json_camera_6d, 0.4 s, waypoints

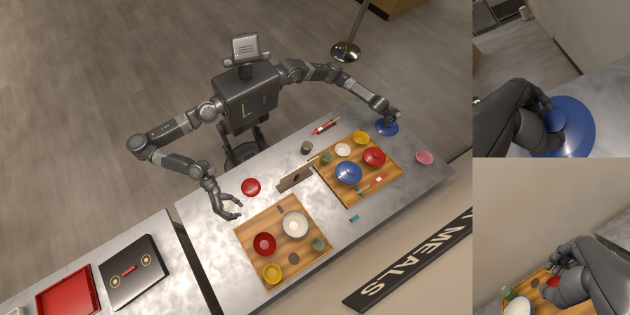R 10 207 881, 89 35 30, -23 90 -37, 22, tips 15 29 124, 21 65 125, 4 65 125, -13 66 121, -28 68 110. L 891 -196 1290, 28 63 72, -86 50 -10, 23, tips 15 -20 125, 15 -73 125, 6 -44 74, -10 -40 66, -21 -39 60. Base. Camera 1215, -10 -41 -91
{"right": {"position": [0.010, 0.207, 0.881], "rotation": [0.403, -0.263, -0.877, -0.226, 0.900, -0.373], "gripper": 0.022, "thumb": [0.015, 0.029, 0.124], "index": [0.021, 0.065, 0.125], "middle": [0.004, 0.065, 0.125], "ring": [-0.013, 0.066, 0.121], "little": [-0.028, 0.068, 0.110]}, "left": {"position": [0.891, -0.196, 1.290], "rotation": [0.419, 0.594, -0.687, -0.863, 0.495, -0.099], "gripper": 0.023, "thumb": [0.015, -0.020, 0.125], "index": [0.015, -0.073, 0.125], "middle": [0.006, -0.044, 0.074], "ring": [-0.010, -0.040, 0.066], "little": [-0.021, -0.039, 0.060]}, "base": [0.000, 0.000, 0.000]}

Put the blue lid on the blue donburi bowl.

{"right": {"position": [0.010, 0.207, 0.881], "rotation": [0.403, -0.262, -0.877, -0.226, 0.900, -0.373], "gripper": 0.022, "thumb": [0.015, 0.029, 0.124], "index": [0.021, 0.065, 0.125], "middle": [0.004, 0.066, 0.125], "ring": [-0.013, 0.066, 0.121], "little": [-0.028, 0.068, 0.110]}, "left": {"position": [0.886, -0.198, 1.277], "rotation": [0.416, 0.596, -0.687, -0.865, 0.492, -0.098], "gripper": 0.006, "thumb": [0.016, -0.033, 0.122], "index": [0.016, -0.061, 0.123], "middle": [0.006, -0.044, 0.069], "ring": [-0.010, -0.040, 0.061], "little": [-0.020, -0.039, 0.056]}, "base": [0.000, 0.000, 0.000]}
